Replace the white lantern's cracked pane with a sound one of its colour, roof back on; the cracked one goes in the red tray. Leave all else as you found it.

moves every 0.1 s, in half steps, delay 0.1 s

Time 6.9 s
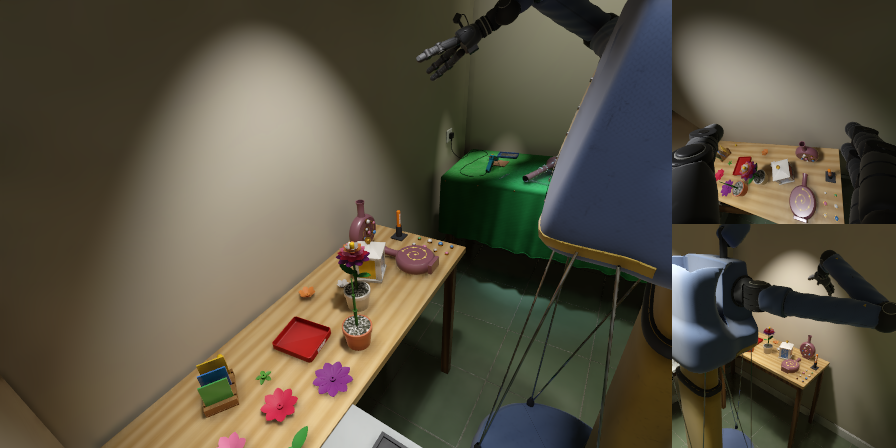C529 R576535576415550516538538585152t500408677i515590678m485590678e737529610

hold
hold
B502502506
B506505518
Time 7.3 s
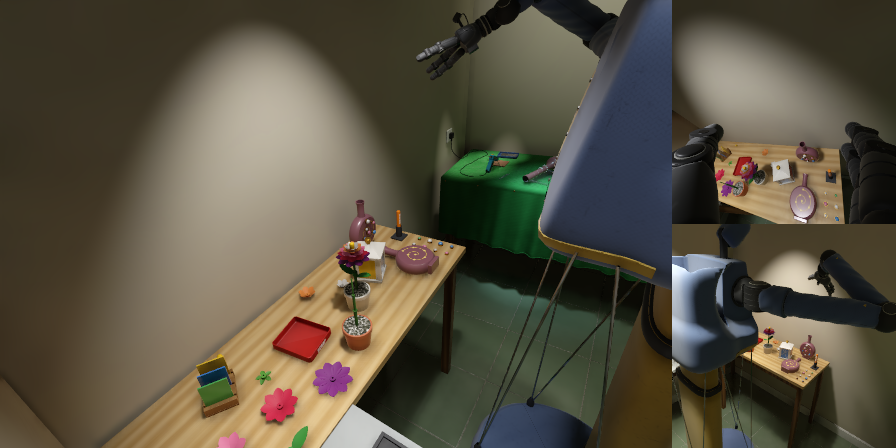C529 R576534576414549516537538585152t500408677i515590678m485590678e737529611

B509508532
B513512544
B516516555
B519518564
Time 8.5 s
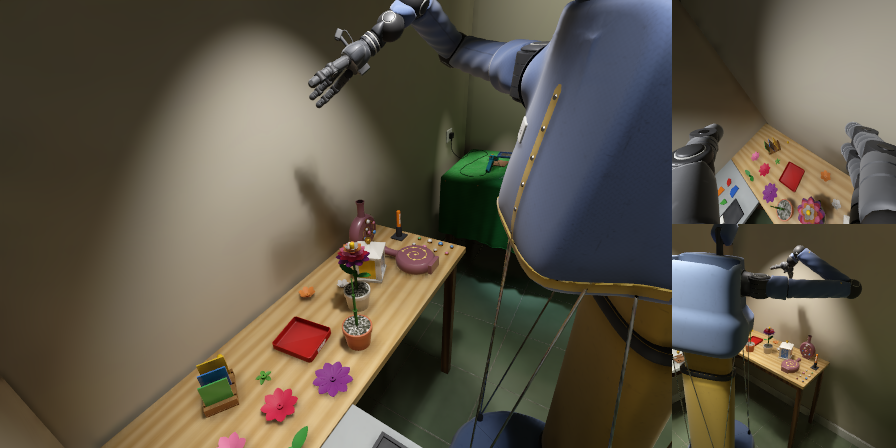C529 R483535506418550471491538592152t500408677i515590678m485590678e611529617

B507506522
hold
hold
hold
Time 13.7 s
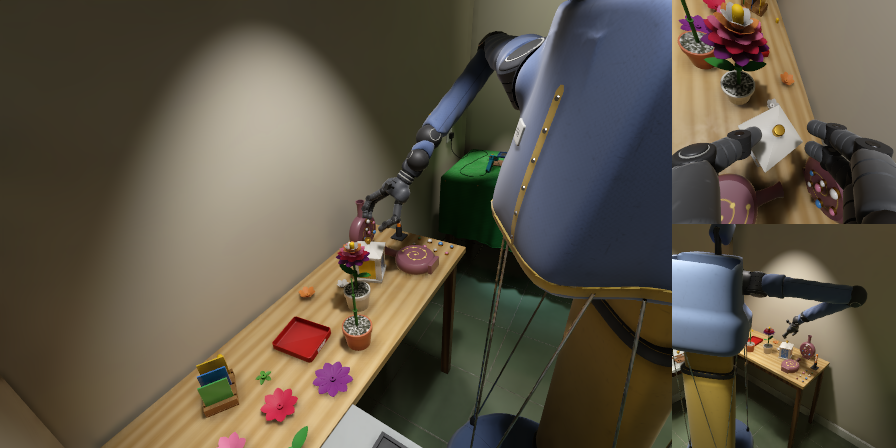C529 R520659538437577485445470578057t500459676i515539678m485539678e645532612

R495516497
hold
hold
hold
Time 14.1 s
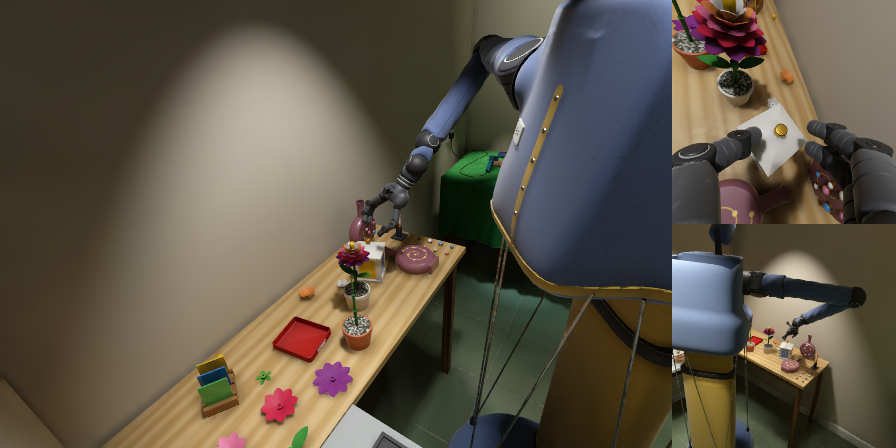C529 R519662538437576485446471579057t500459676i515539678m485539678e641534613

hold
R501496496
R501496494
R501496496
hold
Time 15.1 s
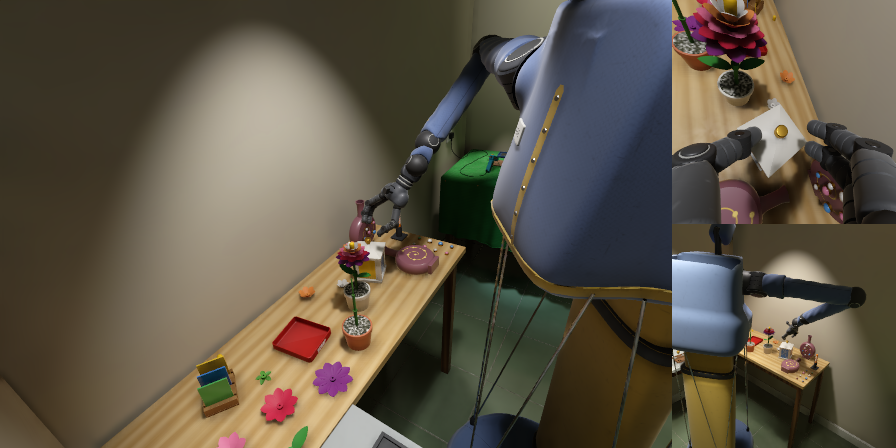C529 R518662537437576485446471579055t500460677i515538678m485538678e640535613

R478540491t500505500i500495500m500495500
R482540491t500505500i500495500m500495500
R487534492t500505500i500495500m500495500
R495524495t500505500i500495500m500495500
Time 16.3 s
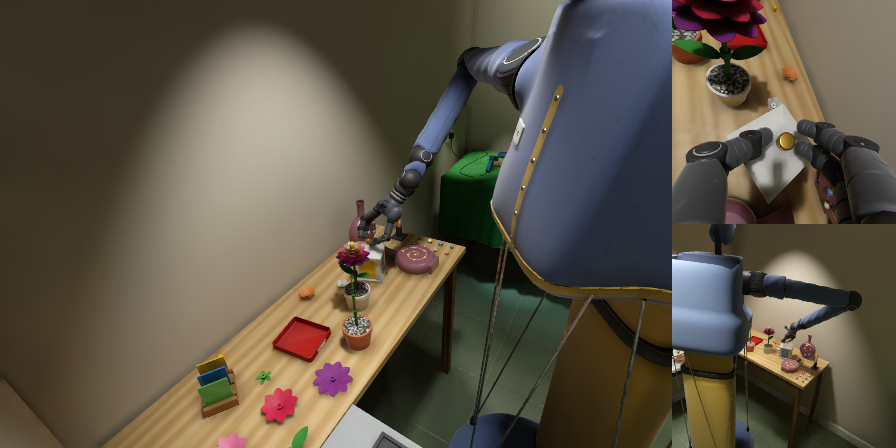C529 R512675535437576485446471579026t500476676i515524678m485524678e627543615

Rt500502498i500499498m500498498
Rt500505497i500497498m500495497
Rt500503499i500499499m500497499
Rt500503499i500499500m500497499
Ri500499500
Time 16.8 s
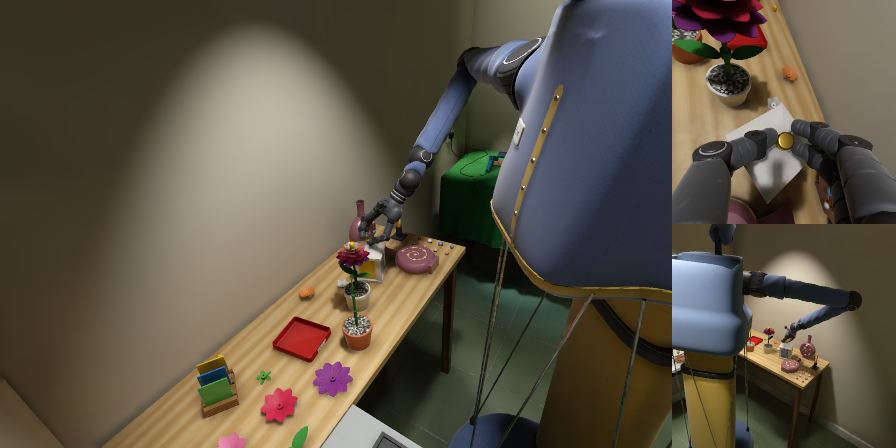C529 R512675535437576485446471579016t500481675i515517677m485521678e627543614

Rm500496499
hold
Rt500503499
R502490498i500499500m500495499
R502474498t500504499
R502462498
R502458498t500505499i500499500
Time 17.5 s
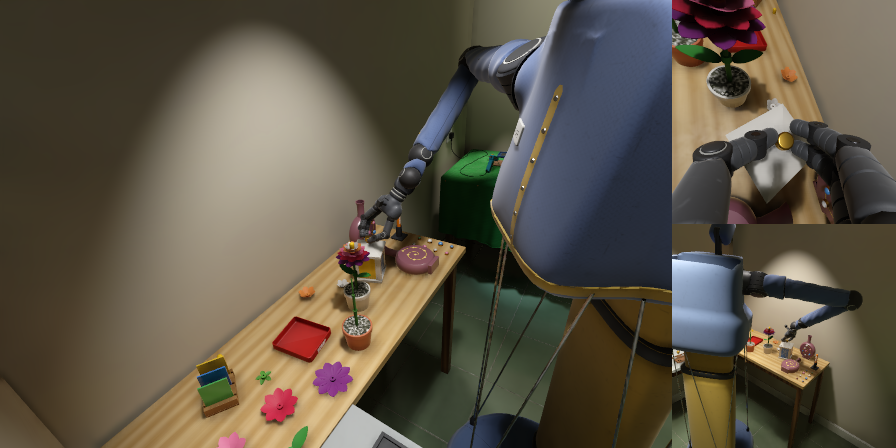C529 R512671535437576485446471579015t500481675i515516677m485520678e629542614

R502468498i500498500m500494498
R502484498t500506498i500497499m500493497
R500494498t500507497i500497499m500492497
Rt500508497i500497499m500491497
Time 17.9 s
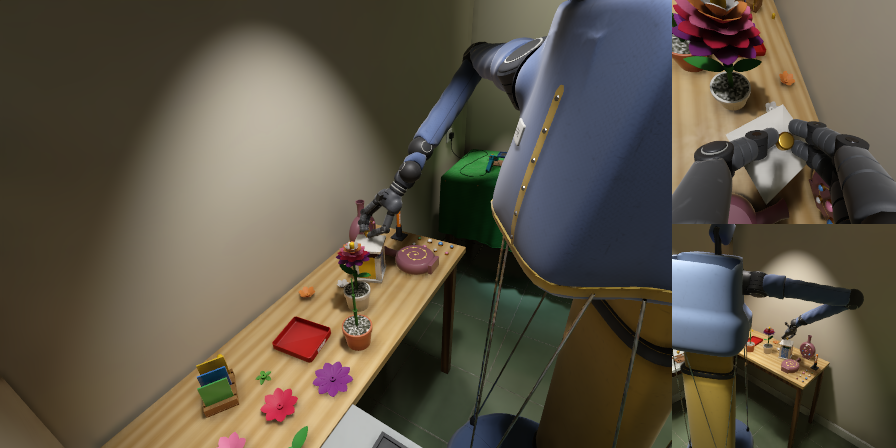C529 R512667535437576485446471579013t500482676i515514676m485520678e632539614

Ri500497499m500490497
R507490495
R521480493
R542474481500496500500
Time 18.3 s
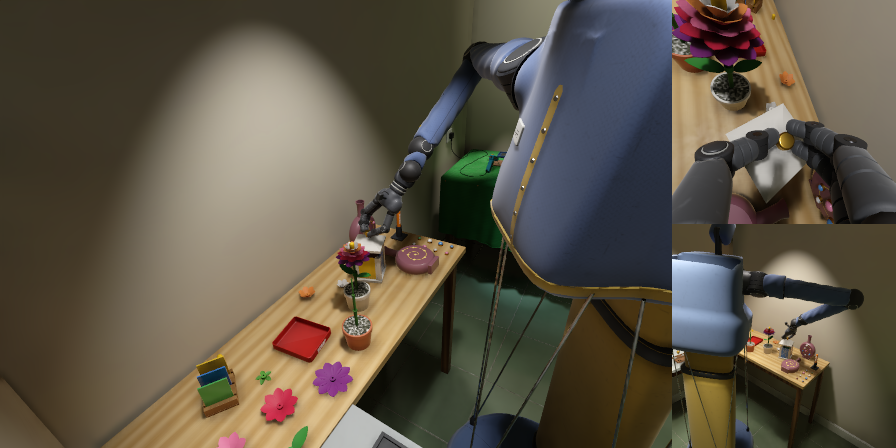C529 R513666535437576485446471579011t500483675i515511675m485520678e632539614

R564474459500488500500e550478496
R576484443500486500500e541484493
R574496432498486500500e522490497
R567512427498488500500e496506499
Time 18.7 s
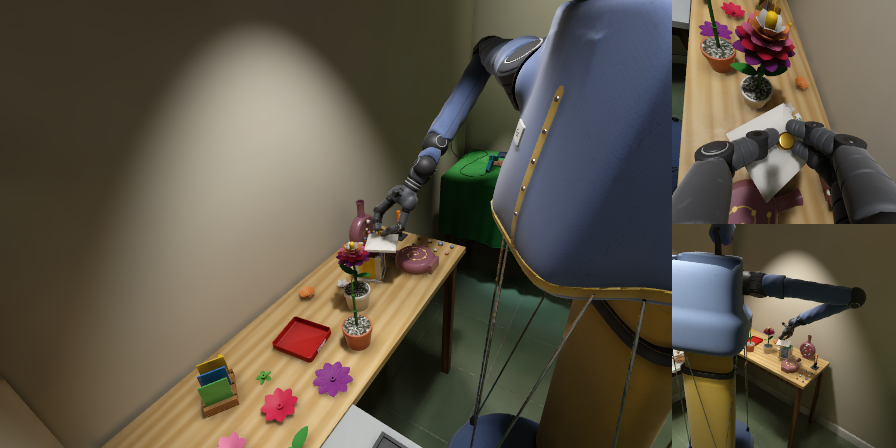C529 R527662525439576480440471574011t500483675i515511675m485520678e641535613

R557526424
R546538430500502500500
R535550438500508500500
R526558445500514500500
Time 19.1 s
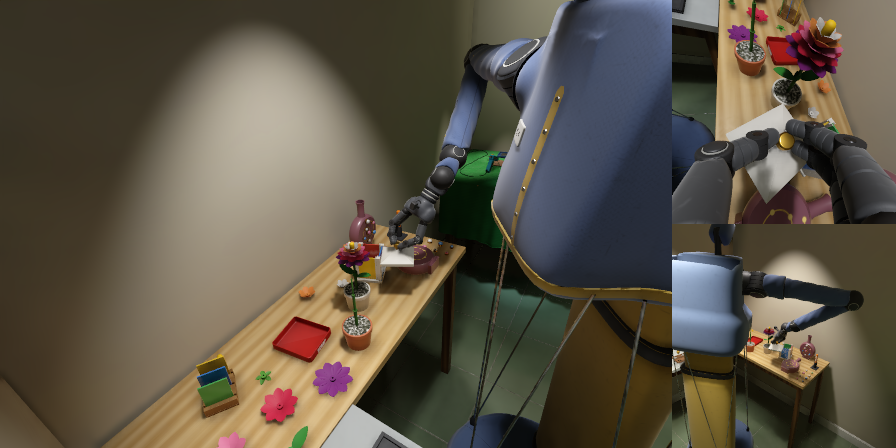C529 R538669510439576478438472573011t500483675i515511675m485520678e633541614

R516566461502520502500
R507576481502526502500
R503582495502526502500e421610474
R501580508502522502500e439588473
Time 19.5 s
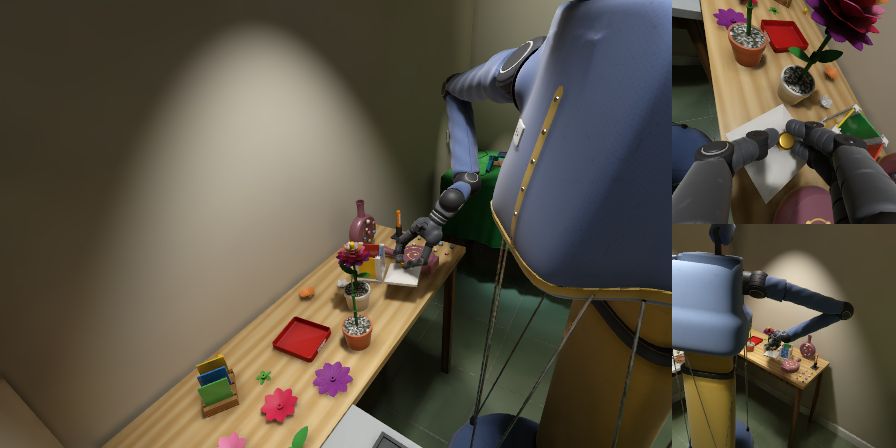C529 R540685504436576488451471582010t500483675i515511675m485520678e613564612

R498568512502516502500e466562479
R500548510502510502500e496538488
R501532504e509522494
R502524500
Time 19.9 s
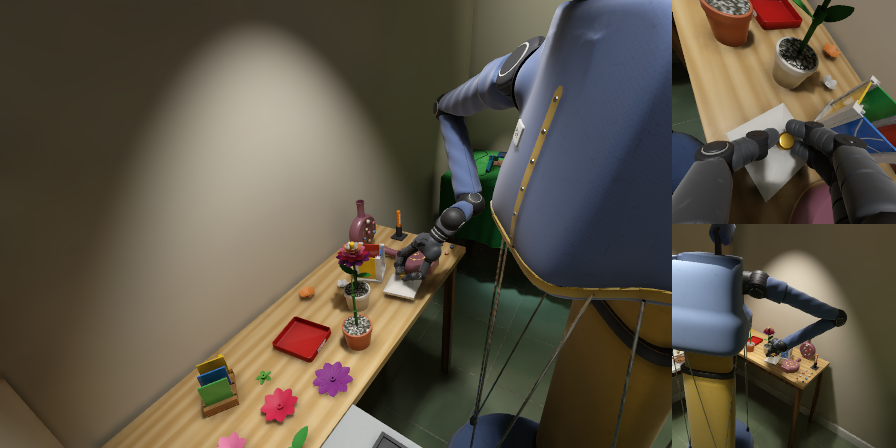C529 R540699506435576495459471586010t500483675i515511675m485520678e604579608

R502516498
hold
R500498498
hold
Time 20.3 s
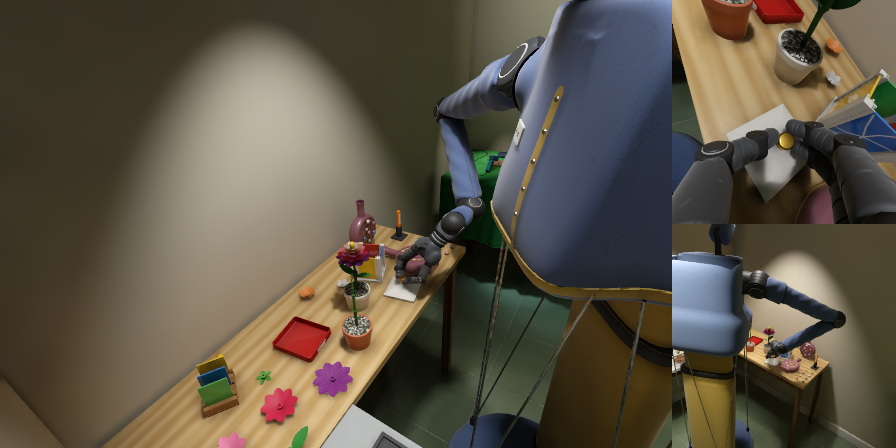C529 R539702506435576495459470586011t500483675i515511675m485520678e604582607

hold
Rt500504499m500494498
R504496497t500501500m500499500
R504494497t500499500i500501500m500501500
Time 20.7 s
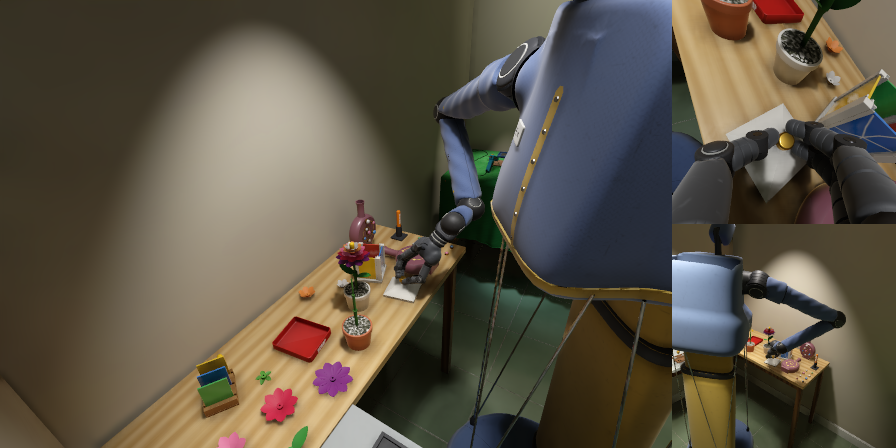C529 R539702506435576495459470586011t500482676i515511675m485520678e604582607

R504492497t500498500i500503500m500503500
R508480499t500496499i500505500m500504499
R512466498t500492500i500511501m500507500
R516452499t500488501i500516502m500509500
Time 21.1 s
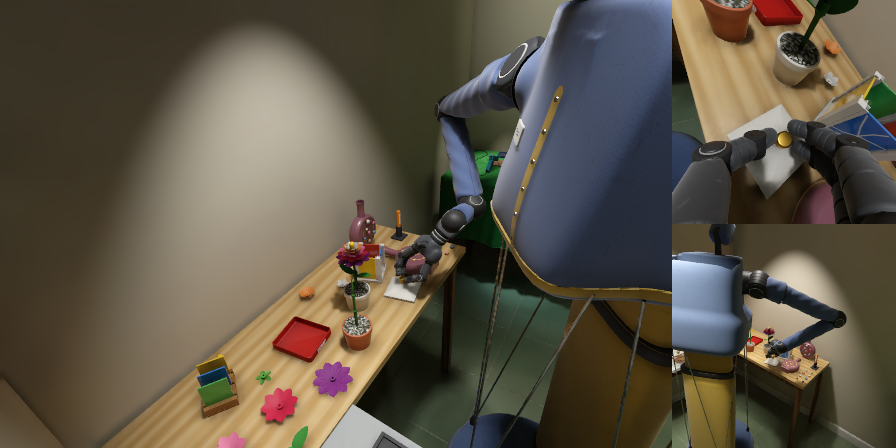C529 R540699507435576496460470586017t500479675i515514675m485524678e605581607

R516444501502498498500t500502501i500503503m500495500
R505448507507492491500t500503501i500499502m500495500
R492456513512486486500i500497501
R488458516514484484500t500504500i500496500m500495500
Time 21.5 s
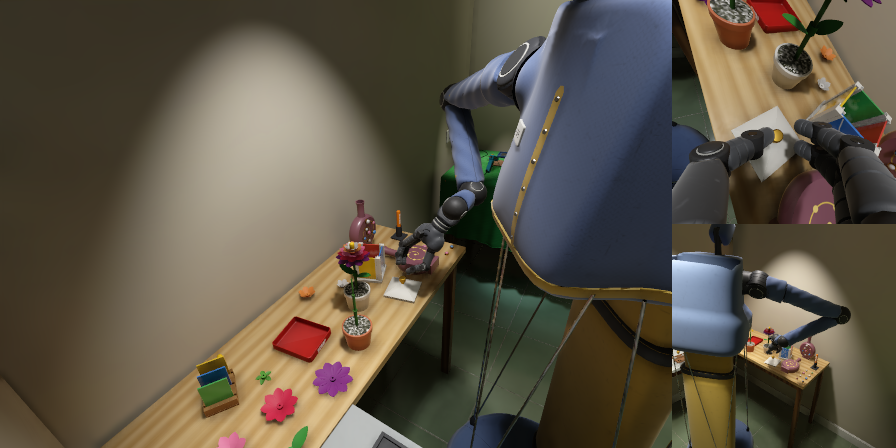C529 R542689508438579496455469584023t500477677i515521678m485523678e611572610

R488466516512484484500t500503499i500498499m500498499
R486474516510484484500t500502500i500498500m500498500
R486480516510484484500t500502499i500498499m500498499
R486482516510484484500t500506498i500496499m500496499
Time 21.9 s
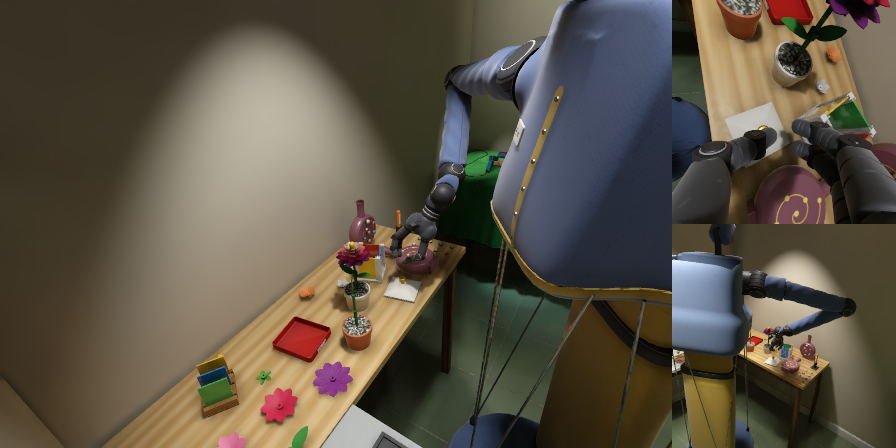C529 R539682512448585497442467575018t500480676i515519678m485521678e616557614

R487482518510486484500t500501500i500501500m500500501
R485482519509484482500t500503500i500498500m500498500
R479482522509482480500t500497502i500501501m500500501
R475482524511482480500t500498501
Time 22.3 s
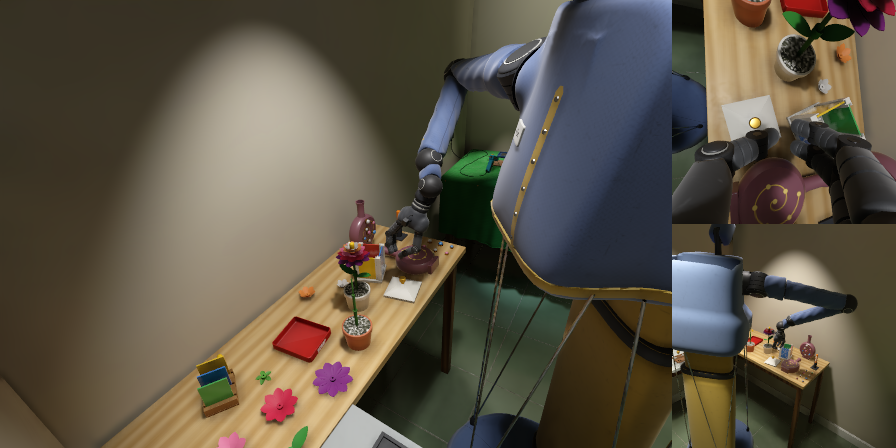C529 R536679516458591497430470564013t500483676i515518677m485519678e615551614

R474482526511480478500
R470484531510476476500i500501500e445490497
R458484541513468468500e420492492
R448486553514460461500
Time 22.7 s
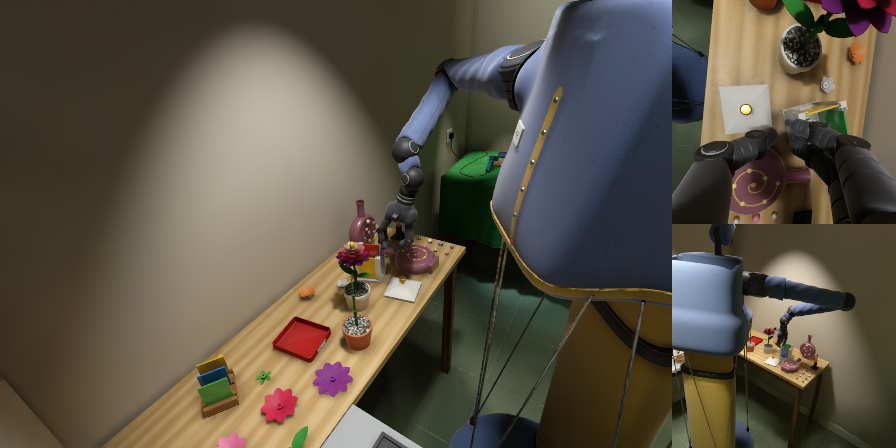C529 R531676523473596498416477550016t500480677i515518678m485519678e606550614

R449500549511466466500
R465518534508476474500
R482526517506486485500
R497526505
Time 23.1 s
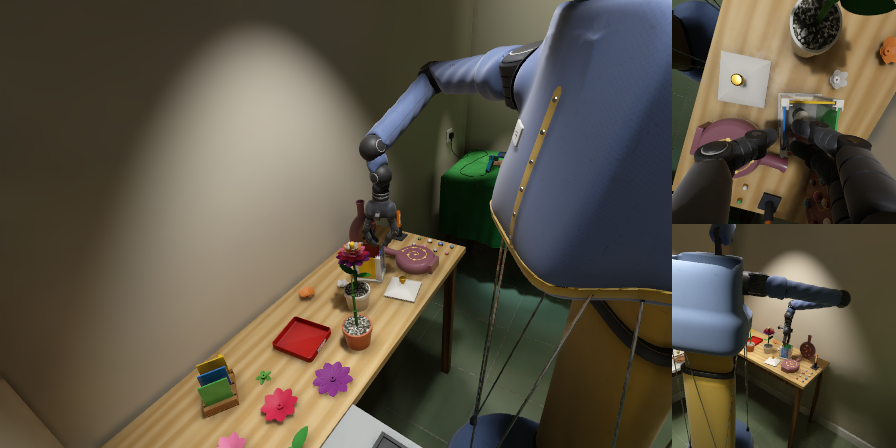C529 R522678533494600500404495528016t500480677i515519678m485519678e590550612

R502514500
hold
hold
R500510498t500502500i500498500m500498500
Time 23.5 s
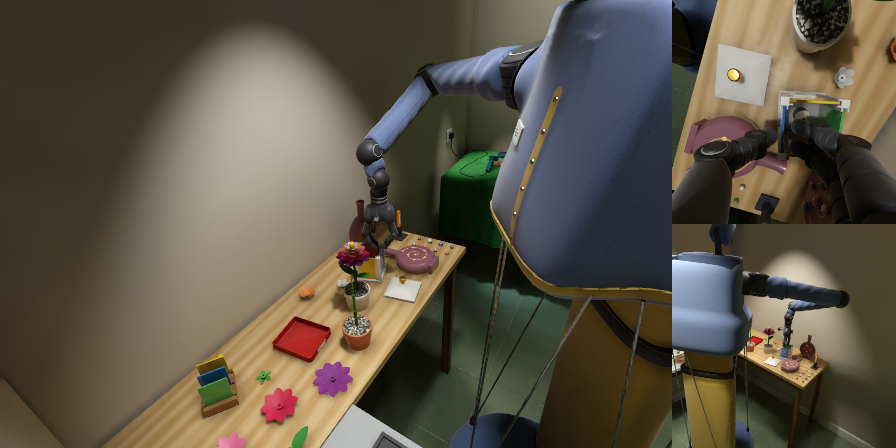C529 R522681533496600501404496527016t500480677i515519678m485519678e586552611

R500524500t500503499m500497499
R502532500502498500500t500501500m500498500
R502532500
R504526497
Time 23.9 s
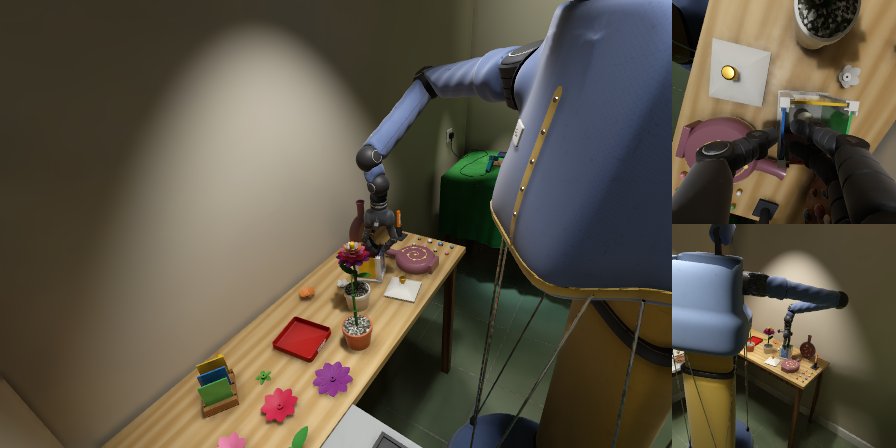C529 R522687534496600502403496526012t500482676i515517678m485517678e585554610

R504520499
R502510500
hold
hold
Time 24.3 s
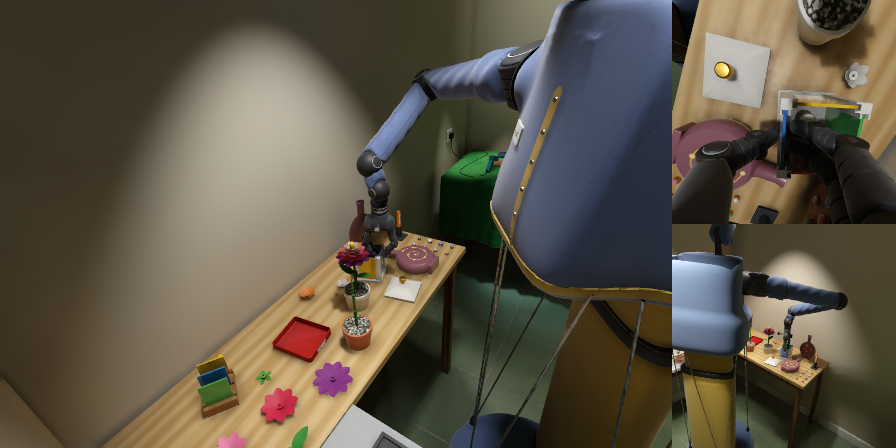C529 R522691534496600502404496526012t500482677i515517678m485517678e584556610

Rt500504500i500496500m500495500
Rt500505500i500495500
Rt500505500m500494500
Rt500505500i500495500m500494500
Rt500505500i500495500m500494500
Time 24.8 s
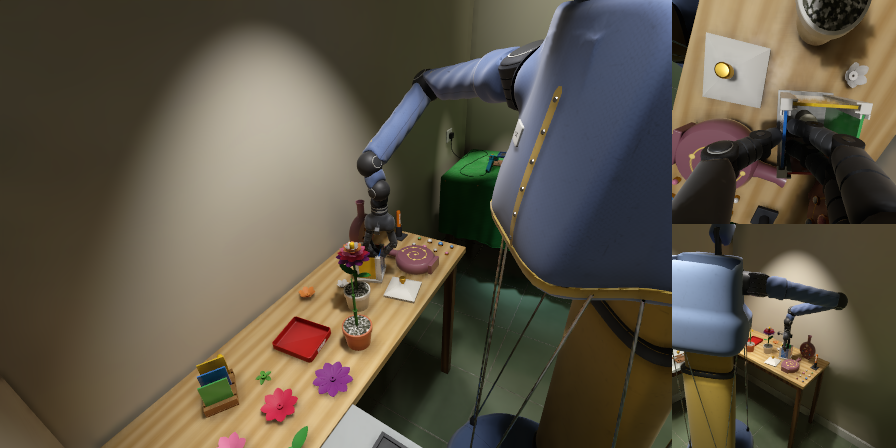C529 R522691534496600502403496526003t500486677i515512678m485511678e584556610

Rt500500499i500495500m500499500
Rt500506497i500496498m500495497
Rt500517491i500489494m500486493
Rt500528485i500482490m500479489
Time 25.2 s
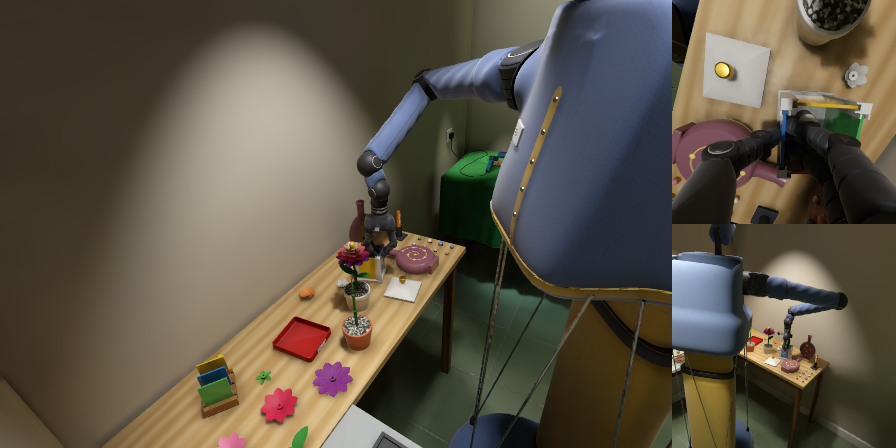C529 R522691534496600502404496526000t500487677i515509678m485509678e584556610

Rt500529484i500480490m500478489
hold
Ri500480490m500477489
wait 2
R501482496
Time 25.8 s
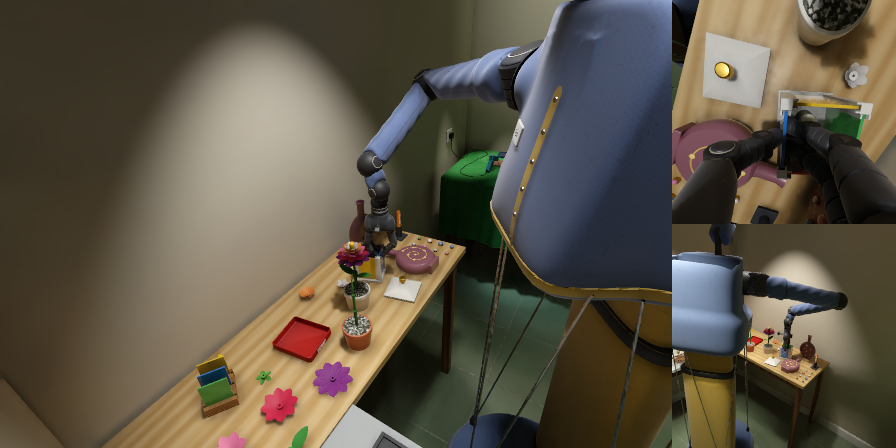C529 R522691534496600502403496526000t500489676i515509677m485509678e584556610

R501464496
R502446498e515474508
R500434498
R499428496
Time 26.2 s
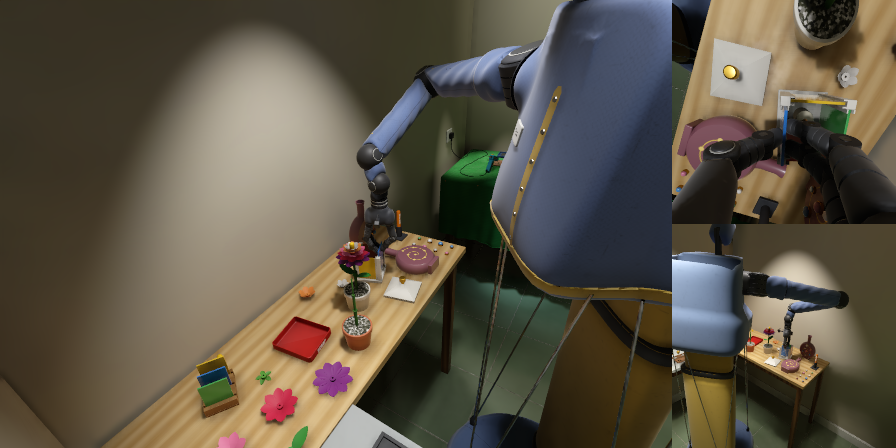C529 R522682534495600502404495526000t500489676i515509677m485509678e586553610

R501430496
R502428498
R500432498
R499446496
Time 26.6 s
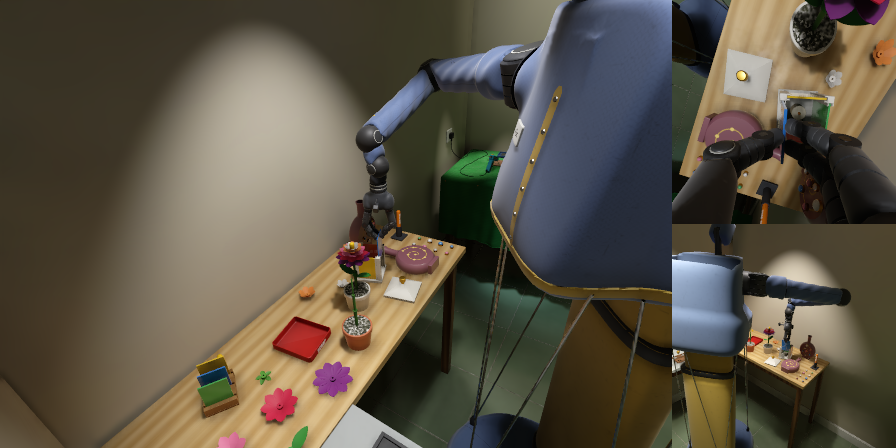C529 R522667534495600502404495526000t500489676i515509677m485509678e589548612

R501462496
R502480498
hold
hold
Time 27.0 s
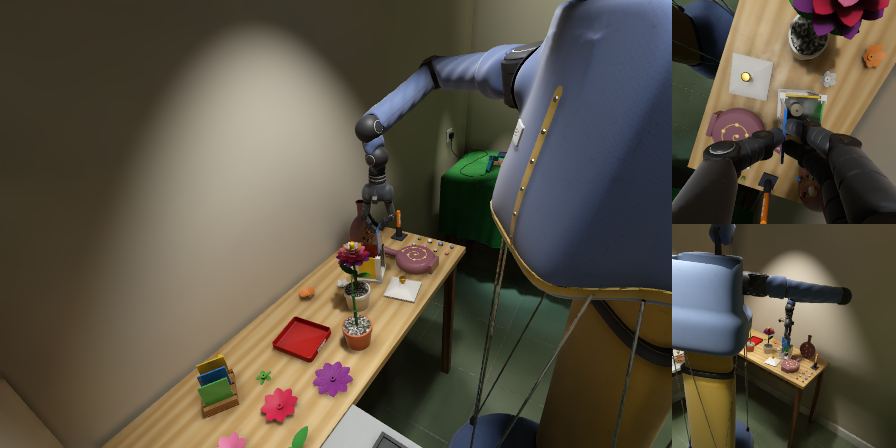C529 R522661534496600502404495526000t500489676i515509677m485509678e590546612

hold
hold
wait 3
R496490501
R483484509500498500500
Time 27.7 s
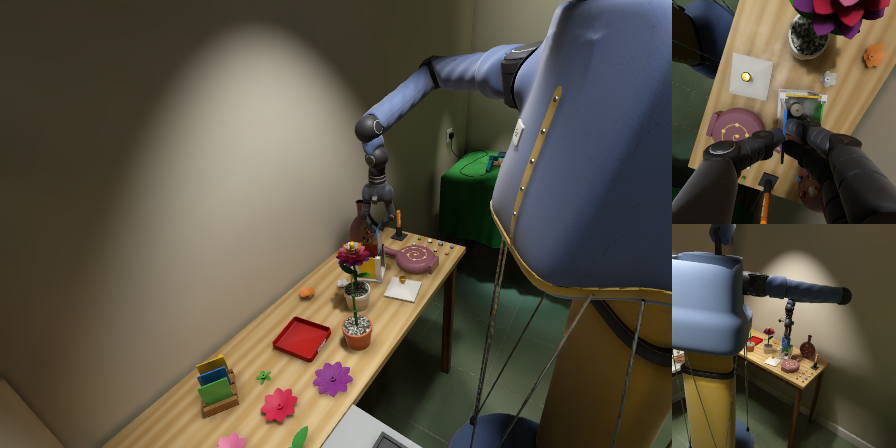C529 R522661534496600502403496526000t500489676i515509677m485509678e590546612

R458478517500492502500e498488500
R432478521505482503500e477488498
R410480506509464505500e443496487
R397482488513448506500e420502478
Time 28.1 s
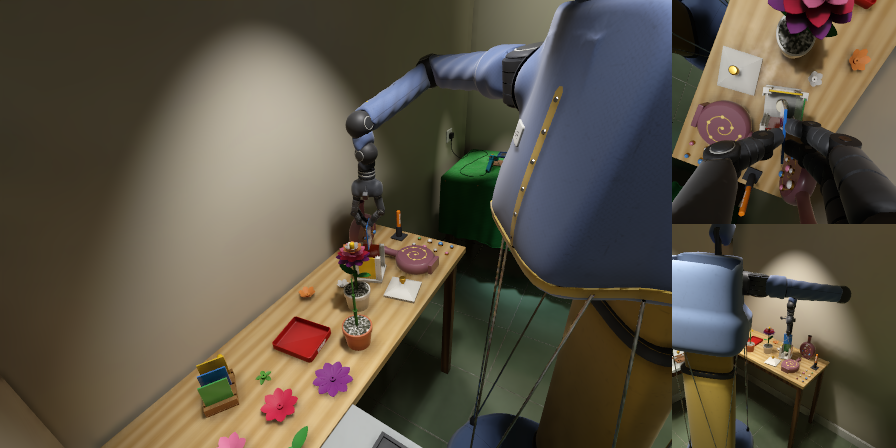C529 R510657538494600503401494515000t500489676i515509677m485509678e587544611

R393488466517436507500e402500471
R399494449520430509500
R405496436524428508500
R414502429525428506500
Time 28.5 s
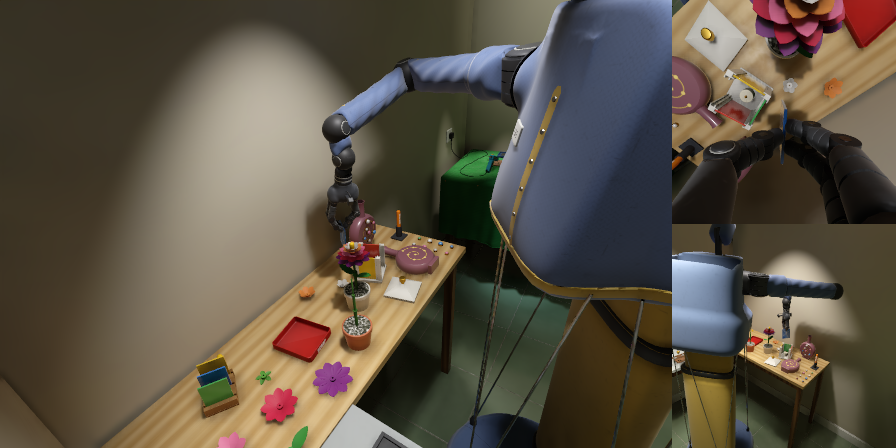C529 R487655531486598511406490466000t500489676i515509677m485509678e565544605

R419508422527430504500e383506436
R422512417529430502500
R427512410530430499500
R433516407530432499500
